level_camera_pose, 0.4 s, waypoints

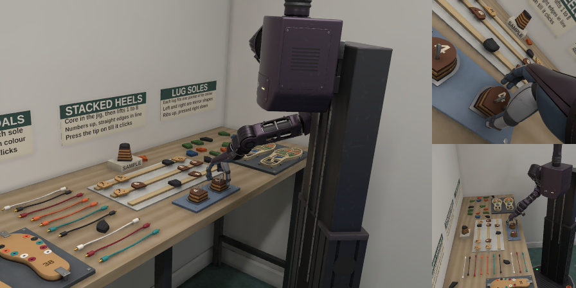R 39 559 1354, 0 100 0, -80 0 60, 63, tips 13 1 105, 20 77 105, 5 77 105, -8 34 50, -18 34 46. Base. Camera 601, 2 30 95, 100 -5 0
R510640588500600500420500560063t500500500i500500500m500500500r500500500l500500500 B500500500

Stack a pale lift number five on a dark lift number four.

R510638588500600500420500560064i499500500m500501500r500500504l500499502
